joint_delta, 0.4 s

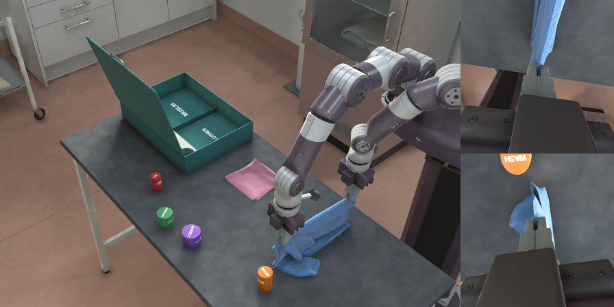R joints 10 64 6 75 0 34 3, 538 -271 138, -1 0 -100, -21 -98 0, 4. L joints -62 40 53 50 0 37 50, 273 -209 137, 0 0 -100, -21 -98 0, 4. Torso joints 877. Base. Camera 1388 225 1317, -58 -47 -66, -63 78 0

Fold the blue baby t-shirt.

R464536502471472491560497 L526486541522535430444499 B500500500
